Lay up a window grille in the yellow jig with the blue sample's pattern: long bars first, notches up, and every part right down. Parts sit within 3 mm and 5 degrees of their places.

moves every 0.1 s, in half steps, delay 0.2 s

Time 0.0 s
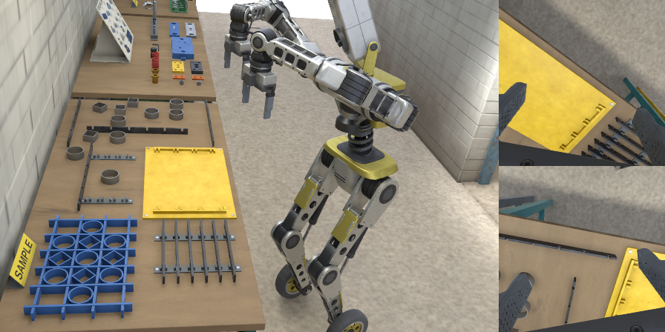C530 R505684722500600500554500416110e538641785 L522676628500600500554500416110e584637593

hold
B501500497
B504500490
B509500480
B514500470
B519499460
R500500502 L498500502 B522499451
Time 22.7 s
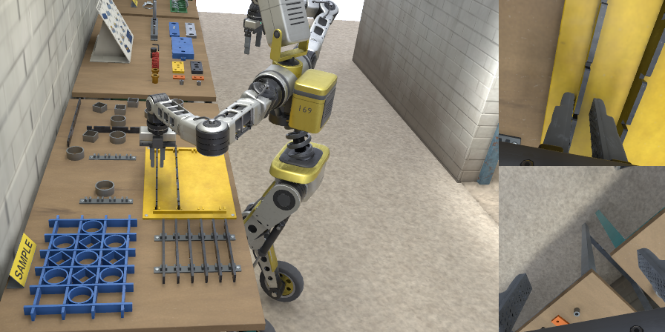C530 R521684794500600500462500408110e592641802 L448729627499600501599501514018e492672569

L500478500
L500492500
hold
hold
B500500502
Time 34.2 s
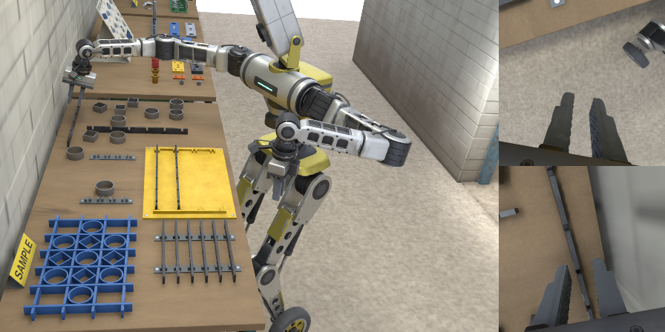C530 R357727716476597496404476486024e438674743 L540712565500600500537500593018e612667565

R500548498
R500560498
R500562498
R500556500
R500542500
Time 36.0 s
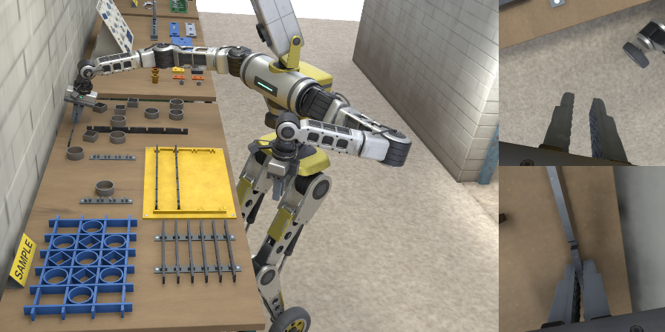C530 R357745716476597496404476486006e438680741 L540712565500600500537500593018e612667565

R509430495e500468516
R528432481500500498500e507464527 L500500500
R550442467
R571466451500500496500
R584486442501500494500
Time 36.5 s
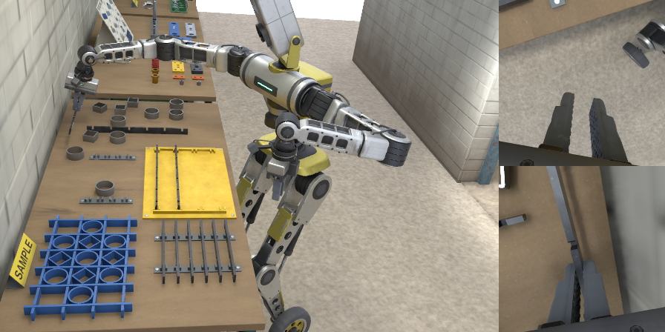C530 R363729712477597497404477486006e439673747 L540712565501600500537500593018e612667565

R593496437501500494500
R597498435501500494500
R599498433499498494500
R597498431499498494500
R597498433501500494500
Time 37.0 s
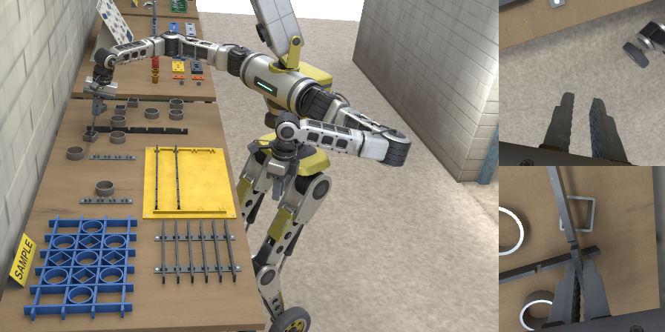C530 R387727696481598497403481486006e442672753 L540712565500600500537500593018e612667565

R597498431501500494500
R599498432501500494500
R597498431501500494500e485496468
R597498433501500494500e484494462
R597498433499498494500
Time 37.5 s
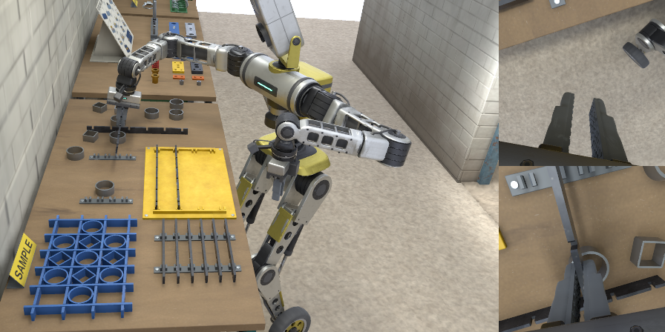C530 R412727678486599498402486486006e440673748 L540712565500600500537500593018e612667565

R597500433501498494500
R597498433501500494500
R597498435501500494500
R597498435501500494500
R597498435501500494500e490502419
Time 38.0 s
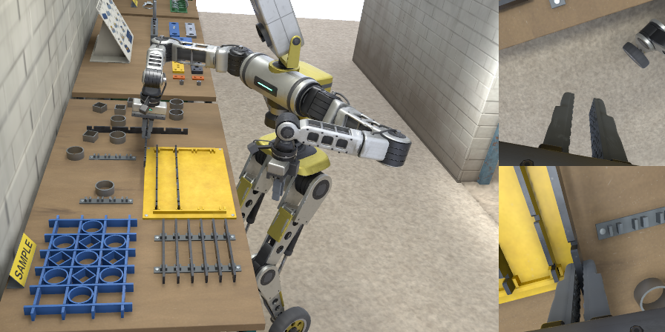C530 R438728660491600499401491486006e435673733 L540712565501600500537500593018e612667565

R595496433501500494500e495498413
R595496433499500494500e504498404
R595498435
R595498437500498496500
R588502440501498494500
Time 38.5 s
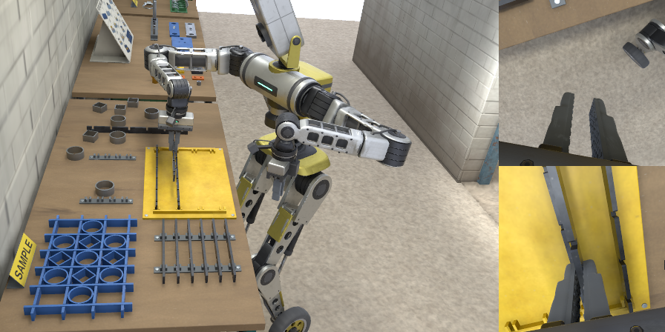C530 R463727643496600499401496487006e435674708 L540712565500600500537500593018e612666565

R571514451501500494500
R552530465
R528538481498500498500
R511536493498500498500
R500522500
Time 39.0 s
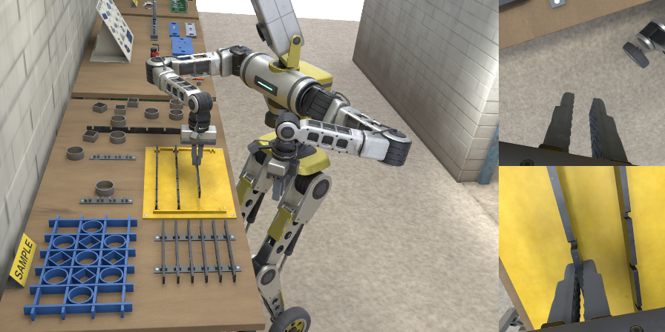C530 R480733631499600500401499486006e440678691 L540712565500600500537500593018e612667565

hold
hold
hold
R502506500498500500500
R502514500494498499500
R502518500
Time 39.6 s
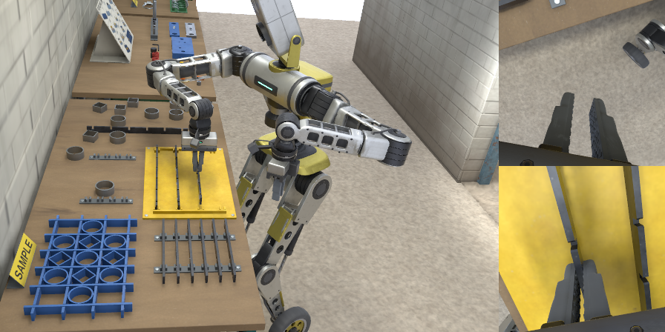C530 R480737631500600499401500486006e440680691 L540712565500600500537500593018e612667565

R500516500
R500512502
R500508504
R499506506502500500500
R500508502504500500500
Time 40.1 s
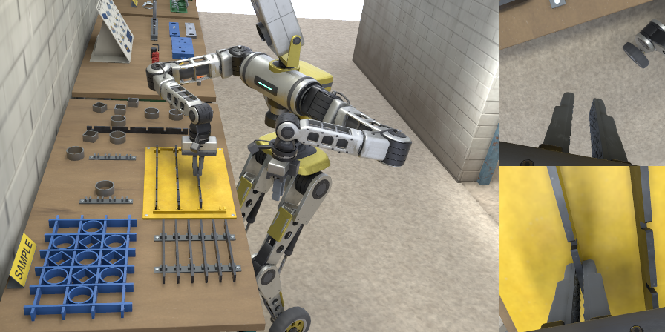C530 R480741631500600497401500486006e440683693 L540712565500600500537500593018e612667565

R500510502506500501500
R500508500
R500504500
hold
hold
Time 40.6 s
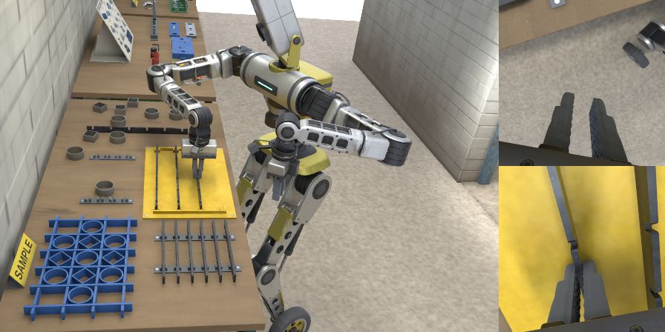C530 R480743631500600500401500486006e440683691 L540712565500600500537500593018e612667565

R500498500
hold
hold
hold
R500500500500500500512
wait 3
R500494500
R500478502502500500500
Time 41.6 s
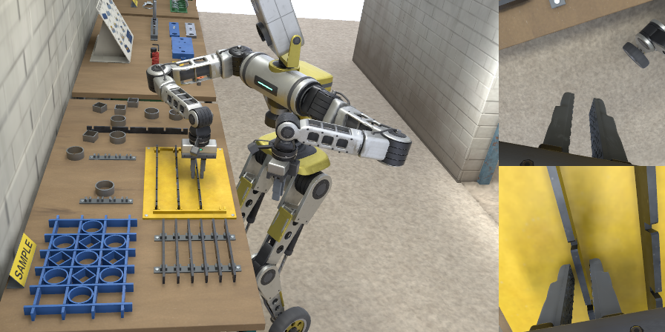C530 R480743631500600500401500486018e440683691 L540712565500600500537500593018e612667565

R500458504502502500500
R495440506500508500500
R486436517500516500506
R470448537500526500500
R456466554500536500500
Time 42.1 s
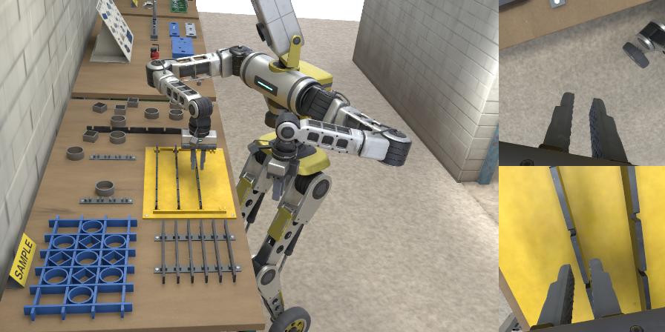C530 R479732633500600500400500492023e439678693 L540712565500600500537500593018e612667565

R447484563500540500500
R445496567500540500500
R445502567502540500500
R443502567502538500500
R443500567500538500500
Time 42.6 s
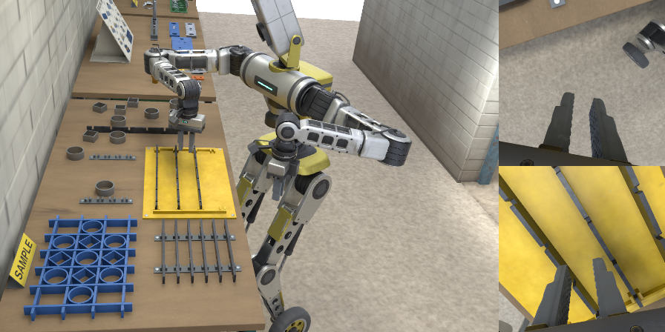C530 R466727649500600500404500527024e434676714 L540712565500600500537500593018e612667565

R445500569500540500500
R445500569500540500500
R445500567500538500500
R445500567502538500500
R443500567502540500500
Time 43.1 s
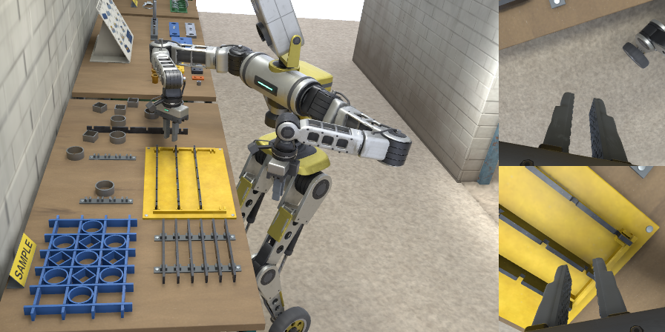C530 R451727668500600499419500559024e437675739 L540712565500600500537500593018e612667565

R443500567500540500500
R445500567500540500500
R445500567500538500500
R443500567500538500500
R445500567500540500500
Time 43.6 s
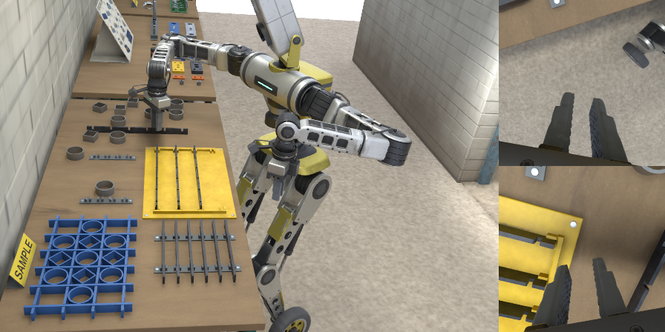C530 R436727686500600499446501584024e445674758 L540712565500600500537500593018e612667565

R445500567502540500500
R445500567502538500500
R448500561500534502500
R461500546500528502500
R475500530500518500500
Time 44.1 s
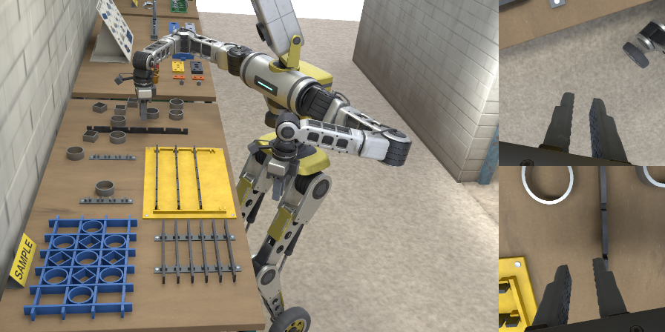C530 R422727703500600499478501598024e453672769 L540712565500600500537500593018e612667565

R489500513
R498502504502502500500
hold
hold
R500512500
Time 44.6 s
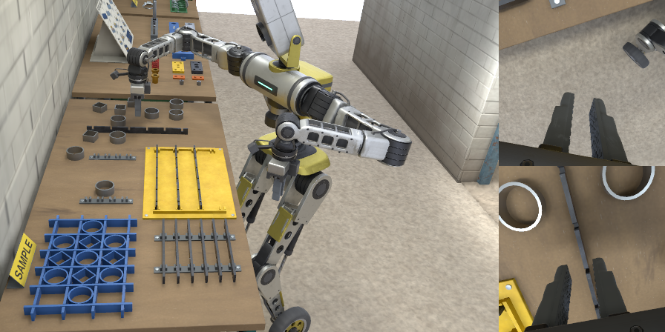C530 R419727707500600500487500599024e454672770 L540712565500600500537500593018e612667565

R500528498
R500548498
R500560500
R500562500
R500556500500498502500
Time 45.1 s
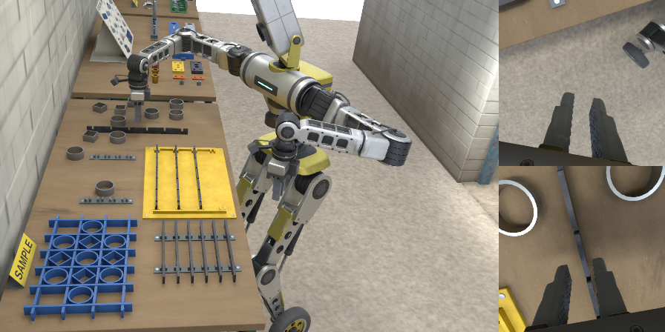C530 R419737707500600500487500599024e454673769 L540712565500600500537500593018e612667565

R500540500
R500524500
R500512500
hold
hold
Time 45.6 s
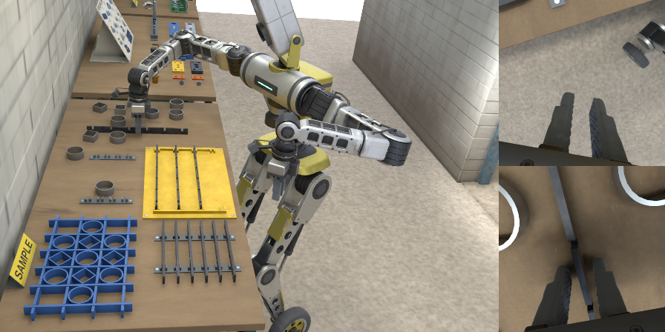C530 R419746707499600500486500599024e453675769 L540712565500600500537500593018e612667565

R500500500500500500476
hold
hold
hold
hold
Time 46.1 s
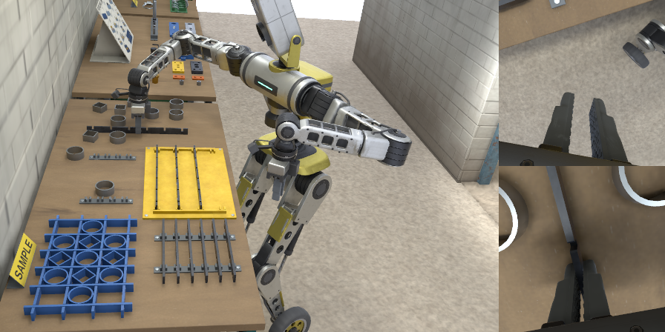C530 R419746707499600500486500599006e453675769 L540712565500600500537500593018e612667565

hold
R500482500
R500462500
R500442498
R505432494500496500500
R520432482500484500500
R536438465500470500500e491488493
R556460447500464500500e482494480
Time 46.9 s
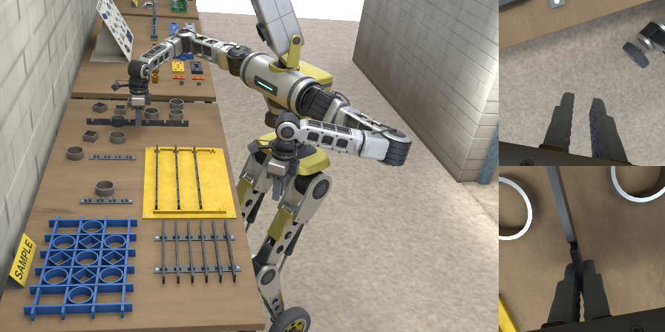C530 R419734706500600500483500599006e454673769 L540712565500600500537500593018e612667565

R567482436500462500500e473498471
R573496433500462500500
R573496433500462498500
R573498431500462498500
R573498431498460500500
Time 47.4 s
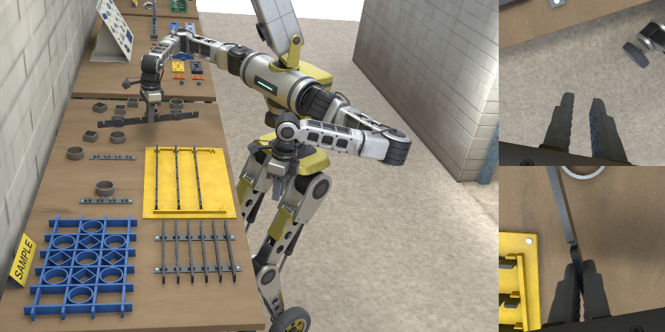C530 R435727691499600500452499587006e447673761 L540712565500600500537500593018e612666565

R573498431498460500500
R573498433500462500500e464502418
R573498433500462500500e467498410
R573496431500462500500
R573496431500462498500
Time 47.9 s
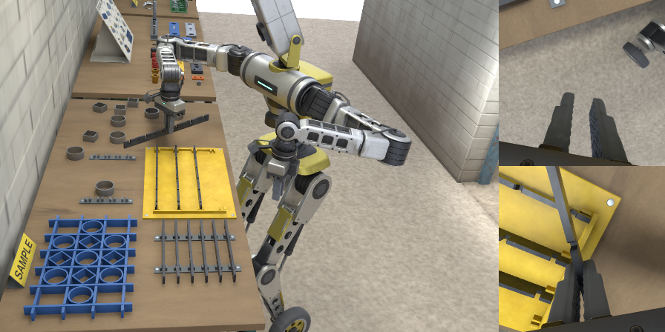C530 R455728673499600500424499565006e437674741 L540712565501600500537500593018e612667565

R571498431500462498500
R573498433498462500500
R573498433498462500500
R573498433500460500500
R571498433500460500500
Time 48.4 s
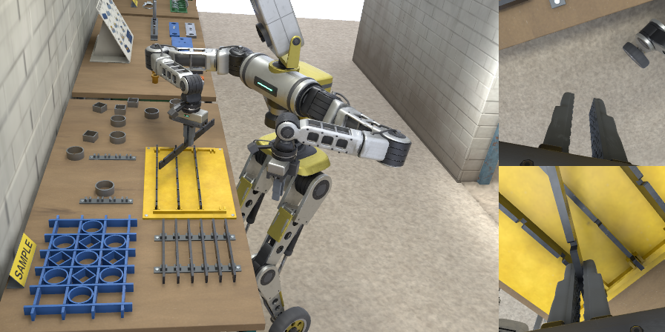C530 R474727655500600500406500534006e434676712 L540712565500600500537500593018e612667565

R571498433498462500500
R569500436498464500500
R555518449500468500500
R540536462500472500500
R522542480498480498500
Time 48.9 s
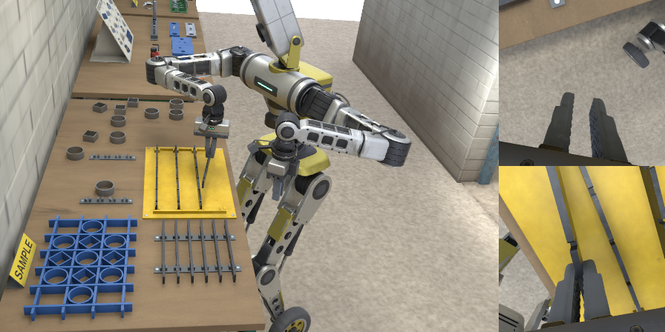C530 R493728637500600500400500499006e442677686 L540712565500600500537500593018e612667565

R507538493498490500500
R500522500
R500506500500500500500
hold
hold
